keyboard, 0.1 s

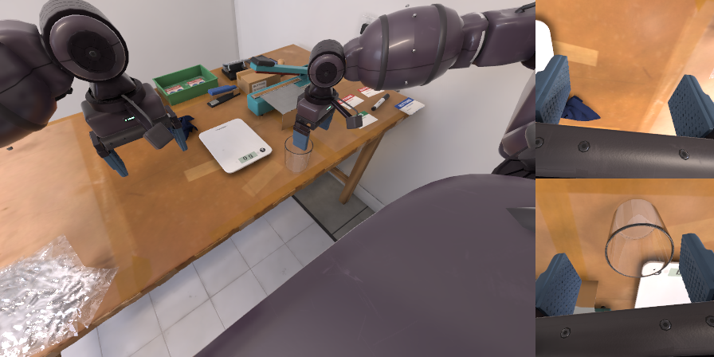R 115 366 444, -1 100 1, -65 0 -76, 94. L -205 267 272, 0 100 0, -81 0 -59, 94. Camera 504, 0 78 62, 100 0 0

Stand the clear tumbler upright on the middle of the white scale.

R> a3 s1
